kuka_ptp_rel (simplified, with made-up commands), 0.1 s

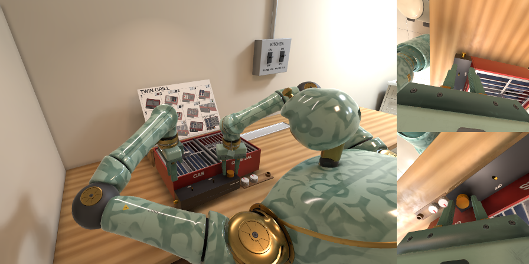R joints 140 4 -117 94 149 -80 121, 475 21 98, 0 0 -100, 40 92 0, 39. L joints 124 56 -84 110 158 -134 16, 473 268 178, 0 -1 -100, 100 -1 0, 28. Torso joints 195. Base. Camera -81 432 606, 81 -40 -43, -46 -89 -4

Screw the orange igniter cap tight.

R: PTP_REL {A1 -0.18, A2 0.28, A3 0.77, A4 -0.16, A5 0.08, A6 -1.03, A7 -1.90}
